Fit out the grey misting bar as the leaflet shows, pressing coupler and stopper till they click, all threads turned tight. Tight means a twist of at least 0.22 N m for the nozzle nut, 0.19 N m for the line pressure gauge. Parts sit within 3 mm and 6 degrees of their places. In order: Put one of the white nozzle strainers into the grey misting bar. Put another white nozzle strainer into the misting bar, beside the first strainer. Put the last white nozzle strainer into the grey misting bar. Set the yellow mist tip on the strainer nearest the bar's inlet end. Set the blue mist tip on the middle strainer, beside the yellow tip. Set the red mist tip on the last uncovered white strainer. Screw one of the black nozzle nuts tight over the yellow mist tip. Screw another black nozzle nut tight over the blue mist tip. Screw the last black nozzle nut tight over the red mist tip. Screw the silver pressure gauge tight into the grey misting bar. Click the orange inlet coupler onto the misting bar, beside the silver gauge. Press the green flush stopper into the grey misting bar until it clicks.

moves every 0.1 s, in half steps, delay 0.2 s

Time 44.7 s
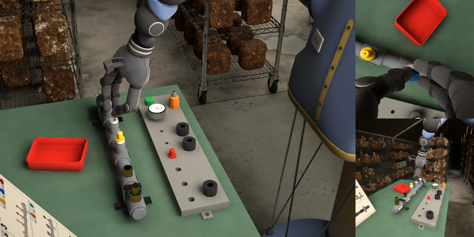C536 R462690524463593507445473579002t500486676i515507676m485514679e494553610

R503508499
R503508499
R503506497
R503502499
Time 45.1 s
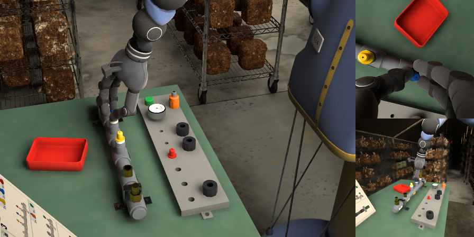C536 R461692524463593507445473579002t500486676i515507676m485514679e493554609

R503500499
hold
hold
hold
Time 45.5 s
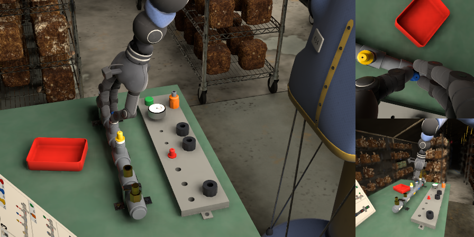C536 R461693524463593507445472579002t500487676i515507676m485515679e492555609

R503496499t500503499m500494498
Rt500501500m500498499
R503494499t500499500i500501500m500501500
R501492498t500498500i500503500m500502500
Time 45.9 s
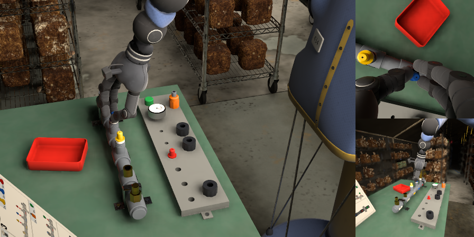C536 R461693524463593507445472579002t500486676i515507676m485515679e492555609

R501488498t500497500i500504500m500503500
R503482499t500496499i500505500m500504499
R503474499t500496500i500508501
R507470498m500501499
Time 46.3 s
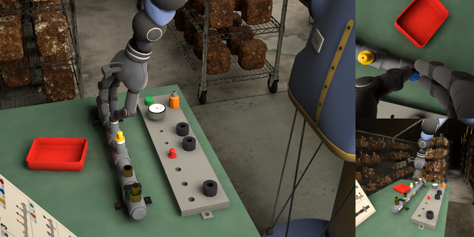C536 R461691524463593506445473579008t500483677i515510676m485517679e493554610

R524472492500492500500i500505501
R546478485501484498500i500503501m500499500
R570490479501476498500e512486502
R584504476499470497500e508492501
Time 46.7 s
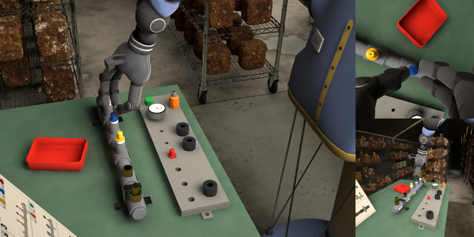C536 R464686523463593505442473577015t500480677i515517677m485519678e495551611

R591516474499468497500e501500498
R588524475500468496500e491508495
R586530475497468497500e489512489
R584536476496468499500
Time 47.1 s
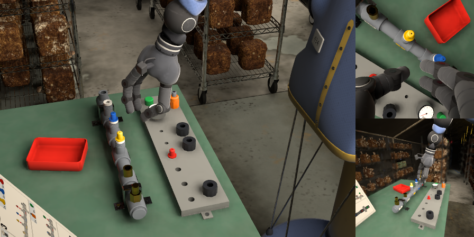C536 R481688518464593497427474563016t500480677i515518678m485519678e498549610

R576546479496466499500
R565552482498468499500
R543548488498474499500
R522538493497480501500
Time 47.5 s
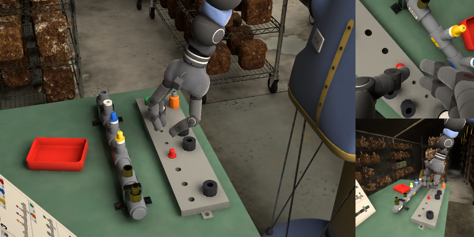C536 R498697513466593486414475544016t500480677i515518678m485519678e495552606

R510520497e485520507
R504504500498496499500e495506507
Re499502508
hold
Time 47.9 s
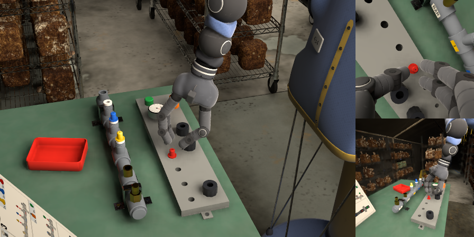C536 R502704512468593481409475534016t500480677i515518678m485519678e491557603

R501500498
R497510497
R494522493
R490528492
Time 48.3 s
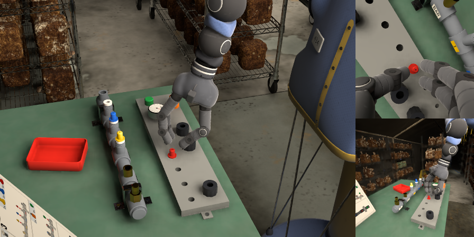C536 R502704512468593481409476534016t500480677i515518678m485519678e491557604

R492528493
R496520494
R500512496500500500500
R501504498
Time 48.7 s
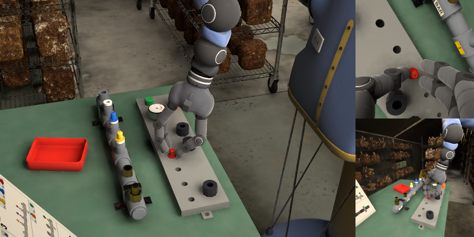C536 R499710510468593481409476534016t500480677i515518678m485519678e488562601

hold
hold
hold
Rt500505500i500495500m500495500
hold
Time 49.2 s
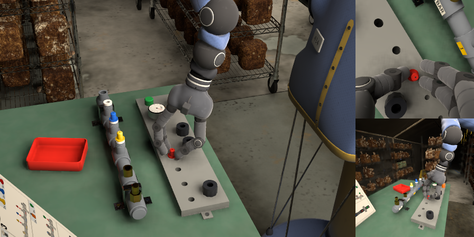C536 R499711510469593481409476534015t500480676i515518678m485519678e487563601

Rt500505500i500495500m500495500
R503498497t500502500i500495500m500498500
Rt500499500i500495500m500500499
Ri500495500
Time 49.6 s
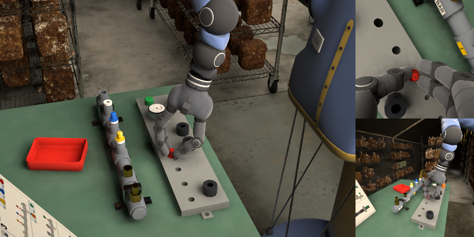C536 R499711510469593481409476534007t500485677i515513678m485515678e487564601

Rt500503499i500499499m500497499
Rt500506498i500499499m500495499
Rt500507498i500498499m500494499
Ri500498499
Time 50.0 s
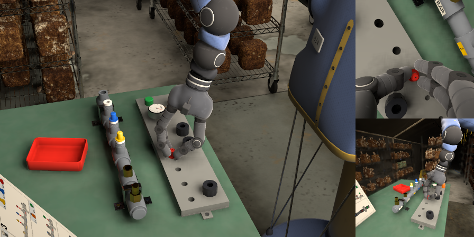C536 R499711510468593481409476534004t500485677i515508678m485515678e487563600

R503494499m500494498
R503490499m500493497
R503484499m500493498
R503478499
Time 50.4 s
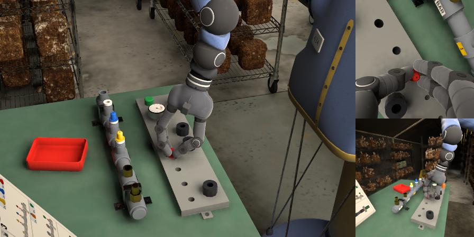C536 R499710510468593481409476534002t500487676i515507676m485515678e487563601

R497464503
R490444509500502500500e521468542
R476432523500504500500e525462565
R462432539502504501500
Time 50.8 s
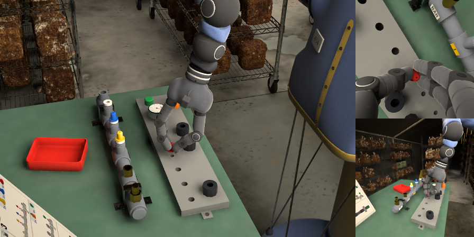C536 R499705511469593481409476534002t500487676i515507676m485515679e488561603

R447440551503504499500
R438452558500506500500
R434464563500506500500e511504600
R433470565502506501500e512506594
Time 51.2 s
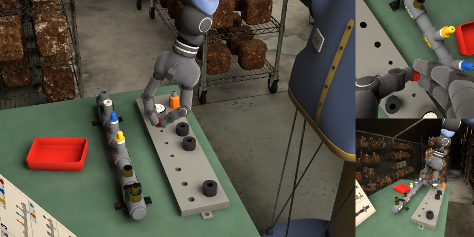C536 R487691522468593482410476537002t500487676i515507676m485515679e494554626

R431474564502506501500e509512589
R433484565502506501500e506520586
R433490565499506502500e506524579
R431496564499506502500e506528575
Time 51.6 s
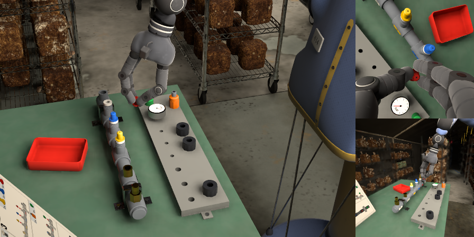C536 R473686536468593484412477541002t500487676i515507676m485515679e497556645

R441502555
R460512538502504501500
R480510520
R493504506
